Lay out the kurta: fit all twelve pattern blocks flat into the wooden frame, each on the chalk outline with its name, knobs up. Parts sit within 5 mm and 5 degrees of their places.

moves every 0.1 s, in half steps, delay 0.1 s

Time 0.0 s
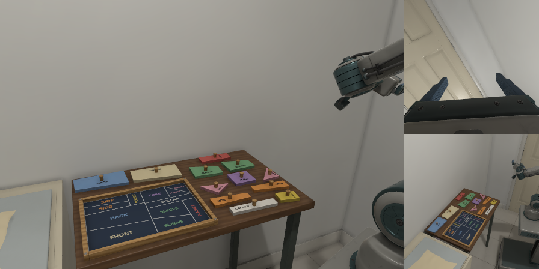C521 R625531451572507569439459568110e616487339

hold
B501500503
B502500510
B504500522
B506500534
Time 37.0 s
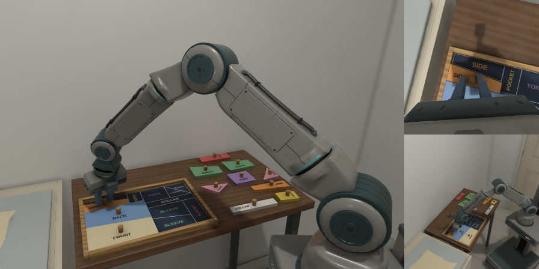C521 R427629442479594525574499567025e505520402

R522452506500502500511
R548454511500504500500
R577464521500506500500
R604480529500506500500
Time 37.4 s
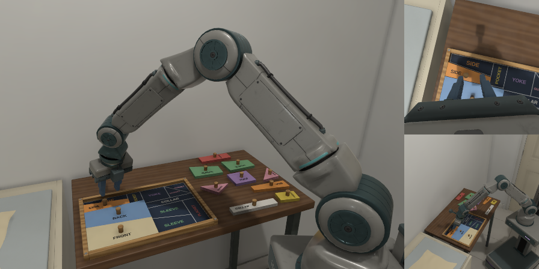C521 R437620444479594526576499565036e514512402

R620494531500506500500
R627500533499506498500
R627500533497508499500
R627500533498508501500
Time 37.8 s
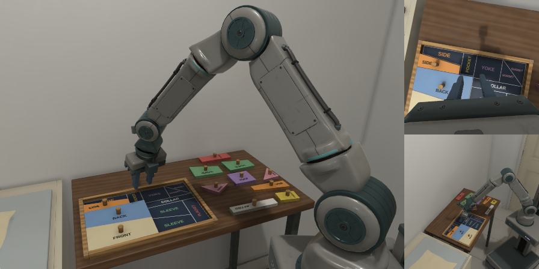C521 R459619450480594527578499562036e524504402

R629500532500508500500
R629500532500508500500
R628500534500508500500e572478512
R628500534500506500500e574482513
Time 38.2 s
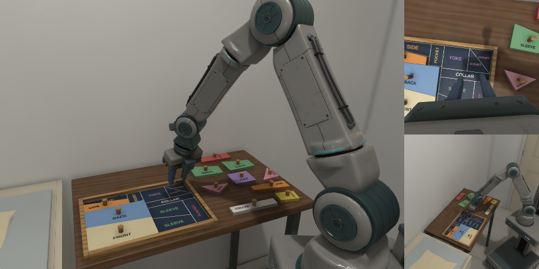C521 R489619458481594528582500557036e542497404

R627500533499506498500e574484511
R627500533499508498500e575488509
R628500534500508500500e577490510
R630498534500508500500e581492508
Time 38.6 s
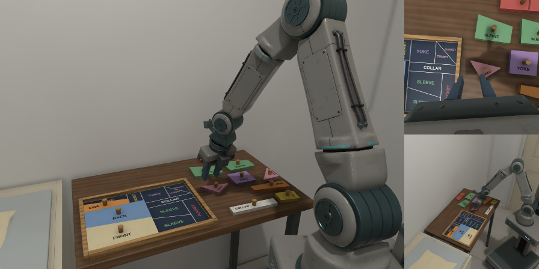C521 R515619465482594528585500553036e558494406

R629500532500508500500e583496508
R629500532500508500500e585500507
R630502534500508500500e584504505
R627506533500508500500e583510508
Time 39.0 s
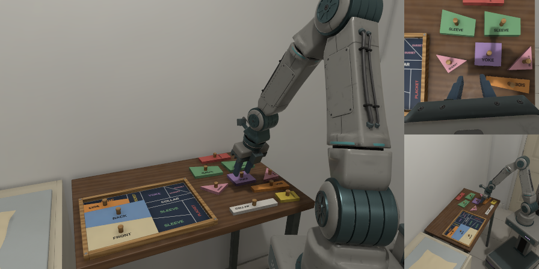C521 R542619472484594529588500548036e575494407

R618514530500508500500e577516510
R596522524e560518515
R567528516499504498500e541518520
R535526507e518514519
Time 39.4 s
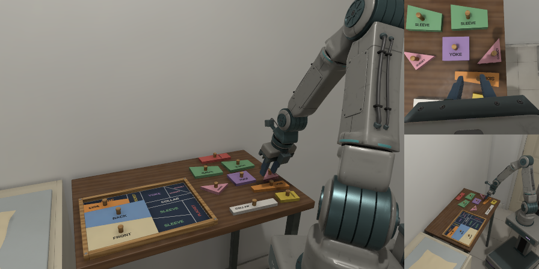C521 R560623476484594529589501545036e587496409

R512520504
R503512501
hold
hold
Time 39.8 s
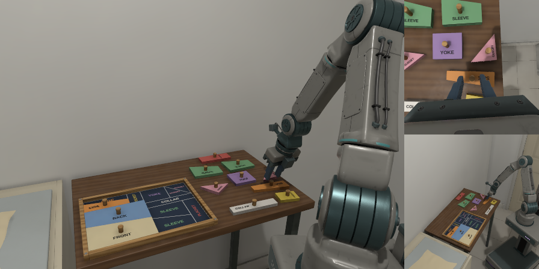C521 R563626477485594529590500544036e589499413

hold
R500510500
R500522500
R498528501
R497526499
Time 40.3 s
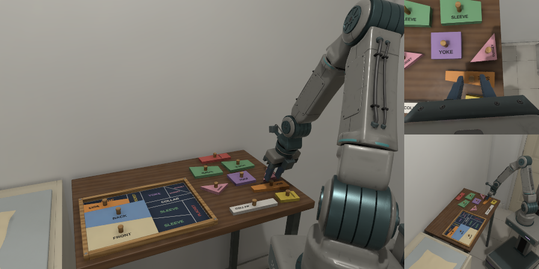C521 R563628477485594530590500544036e589500414

R499518498
R500510500
hold
hold
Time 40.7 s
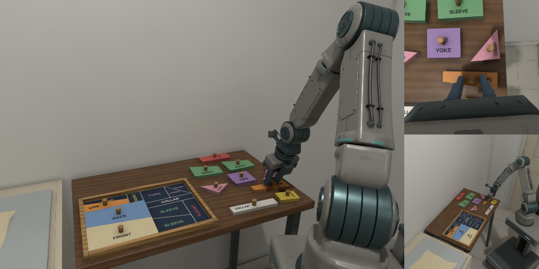C521 R563632477485594529590500544036e587501417

R500500500501500502464
hold
hold
hold
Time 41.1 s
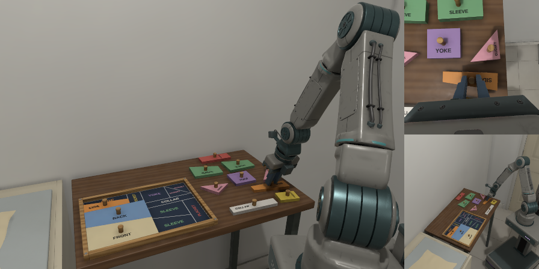C521 R563632477484594530590501544014e588502418

hold
hold
R500484500
R499468498
R492450497
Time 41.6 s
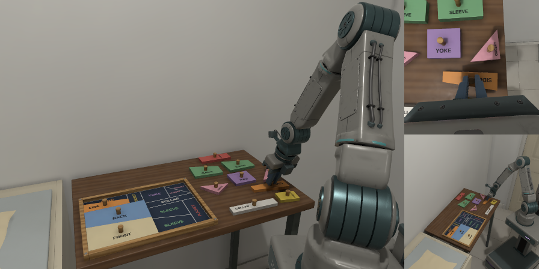C521 R563632477484594530590501544013e588501417

R476442495
R444446490500498500500
R412460484
R383478478500498500500
